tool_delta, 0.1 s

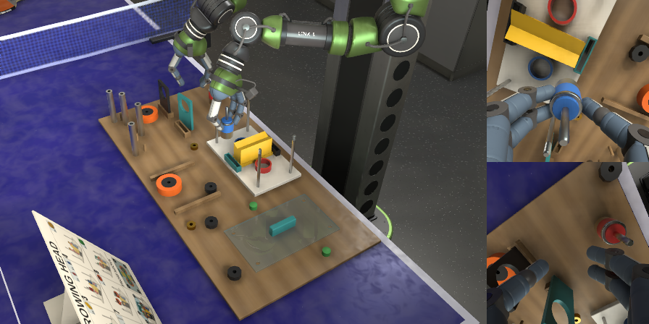R -128 800 1252, 0 100 0, 100 0 8, 41, tips 0 -30 146, 12 29 147, -12 29 147. L -26 778 1031, 0 100 0, -63 0 -77, 25, tips 0 21 144, 12 -22 146, -12 -21 146. Base. Camera 901, 1 66 75, 100 -2 0

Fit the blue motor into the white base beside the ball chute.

R500501508500500500499t500500500i500500500m500500500 L513456527501501511485t500486495i500513496m500512496 B500500500
